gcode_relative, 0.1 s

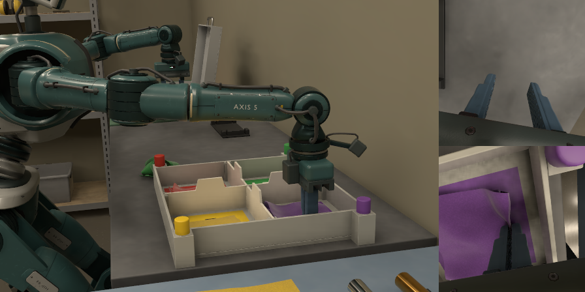R 543 -538 28, 2 1 -100, 1 -100 -1, 3. L 392 339 119, -1 0 -100, -100 -1 1, 44. Base. Camera 232 -1376 401, 17 95 -25, 98 -19 -4

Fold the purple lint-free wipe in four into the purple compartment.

T1 G91 G1 X0.0 Y0.0 Z0.0 A0.0 B0.0 C0.0 S0.0
